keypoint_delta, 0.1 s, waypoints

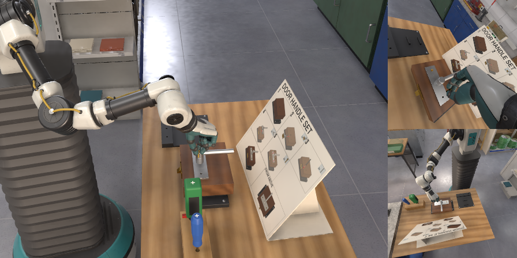R 1 849 1033, -3 100 -2, 77 4 64, 1, tips 15 38 125, 24 55 125, 7 55 126, -10 40 64, -21 39 57. Base. Camera 1010, -1 60 80, 100 1 0

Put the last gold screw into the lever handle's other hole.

R505546486505499501498499495t500502499i499499499m500500499r500500500l500500500 B500500500
